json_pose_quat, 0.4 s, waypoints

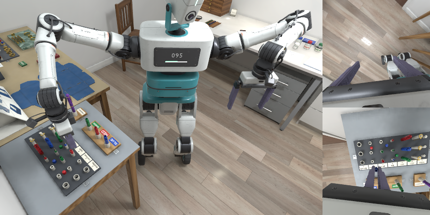R 432 -447 126, 1 0 -100, -86 -50 -1, 11. L 327 295 242, 0 0 -100, 0 -100 0, 128. Base. Camera 919 -120 831, -70 6 -71, 4 100 4
{"right": {"position": [0.432, -0.447, 0.126], "rotation": [0.002, -0.867, 0.499, -0.005], "gripper": 0.011}, "left": {"position": [0.327, 0.295, 0.242], "rotation": [0.000, -1.000, -0.001, 0.000], "gripper": 0.128}, "base": [0.000, 0.000, 0.000]}

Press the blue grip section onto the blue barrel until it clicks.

{"right": {"position": [0.389, -0.362, 0.146], "rotation": [0.002, -0.866, 0.499, -0.001], "gripper": 0.000}}
